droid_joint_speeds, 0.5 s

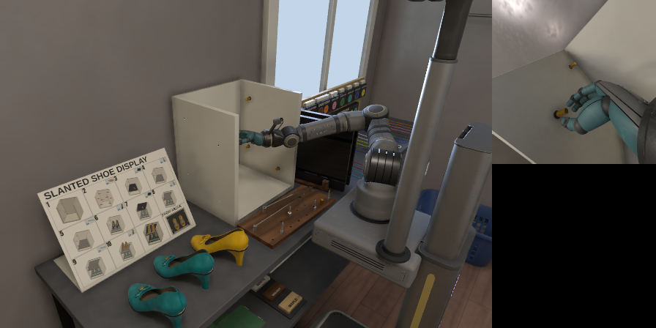R joints 68 75 82 119 88 13 -80, 524 168 296, 3 100 -3, 100 -3 0, 20, tips 13 23 104, 20 55 105, 5 56 105. Torso joints 574. Base. Camera -232 986 773, 58 -68 -45, -76 -65 2

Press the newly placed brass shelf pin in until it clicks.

[-0.01, 0.06, 0.03, 0.05, 0.32, -0.05, -0.36, 0.74, 0.000, -0.001, 0.002, 0.000, 0.000, 0.000, 0.000, 0.000, 0.000, -0.001, 0.000, 0.000, 0.000]
